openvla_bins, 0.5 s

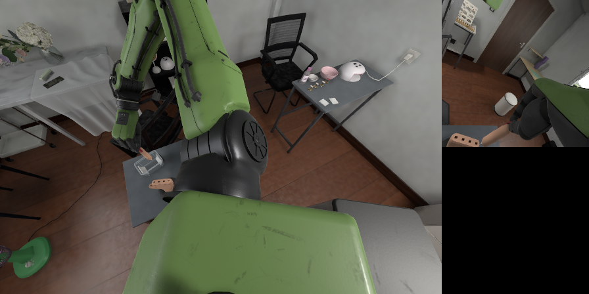R -304 1 537, -10 65 76, -12 75 -65, 0, tips 14 42 123, 16 54 125, 7 45 63, -10 43 56. Base. Head -82 60. Camera 1600, 0 -49 -87

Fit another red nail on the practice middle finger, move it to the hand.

132 160 70 141 108 126 0 128 128 128 128 128 128 128 128 128 128 128 128 128 128 128 128 128
